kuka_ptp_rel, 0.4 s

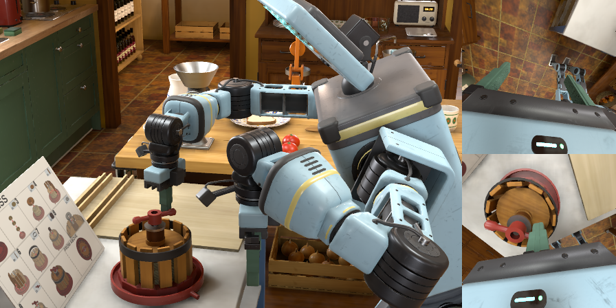R joints 112 17 -89 83 -92 90 92, 537 -51 182, 1 1 -100, -44 -90 -1, 0. L joints 134 90 -85 130 -72 110 -137, 306 410 311, -1 0 -100, 0 -100 0, 110. Torso joints 439. Base. Camera 274 1507 944, 6 -93 -37, -100 -6 0

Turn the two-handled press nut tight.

R: PTP_REL {A1 -0.08, A2 -12.40, A3 0.08, A4 -12.92, A5 -0.36, A6 -0.08, A7 -0.52}
L: PTP_REL {A1 0.02, A2 -0.18, A3 0.02, A4 0.04, A5 0.07, A6 0.01, A7 0.23}
